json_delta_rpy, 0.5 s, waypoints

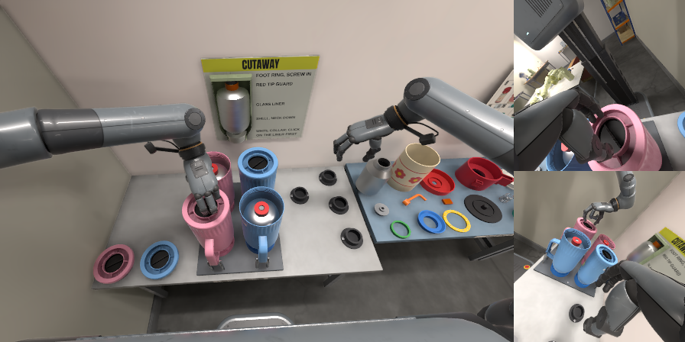R 544 -313 378, 0 0 -100, 20 98 0, 60, tips 17 8 124, 27 85 125, 6 85 125, -13 40 67. L 442 127 334, 1 0 -100, 91 42 1, 49, tips 17 -14 124, 27 -80 125, 6 -80 125, -13 -40 66. Base. Camera 125 -3 869, 61 -3 -79, -5 -100 0

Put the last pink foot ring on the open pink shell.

{"right": {"position": {"x": -0.4, "y": -0.3, "z": -0.3}, "grip": 0.63, "thumb": {"thumb_x": 0.2, "thumb_y": -0.4, "thumb_z": 0.0}, "index": {"index_x": 0.3, "index_y": 0.1, "index_z": 0.0}, "middle": {"middle_x": 0.0, "middle_y": 0.2, "middle_z": 0.0}, "ring": {"ring_x": 0.0, "ring_y": 0.0, "ring_z": 0.1}}, "left": {"position": {"x": 7.3, "y": 0.4, "z": 24.8}, "rotation": {"roll": 0.5, "pitch": -0.9, "yaw": 36.7}, "grip": 0.50, "thumb": {"thumb_x": -1.0, "thumb_y": -0.1, "thumb_z": 0.0}, "index": {"index_x": 0.1, "index_y": 0.7, "index_z": 0.0}, "middle": {"middle_x": 0.0, "middle_y": 2.0, "middle_z": -0.1}, "ring": {"ring_x": 0.0, "ring_y": 0.0, "ring_z": 1.0}}}
